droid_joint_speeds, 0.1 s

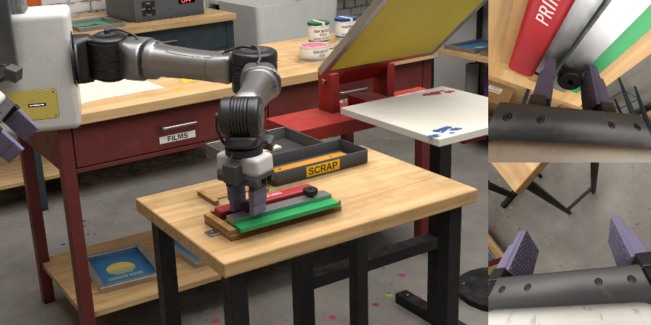R joints 78 20 -62 104 -93 76 2, 492 57 198, 5 63 -77, 98 -19 -9, 94. L joints 84 60 -86 80 -93 89 153, 570 460 51, -1 1 -100, 74 67 0, 35. Torso joints 260. Camera 1976 240 608, -94 15 -32, 17 98 -6

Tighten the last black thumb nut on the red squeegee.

[0.00, 0.00, 0.00, 0.00, 0.00, 0.00, 0.00, 0.00, 0.00, 0.00, 0.00, 0.00, 0.00, 0.00, 0.00, 0.84, 0.000]
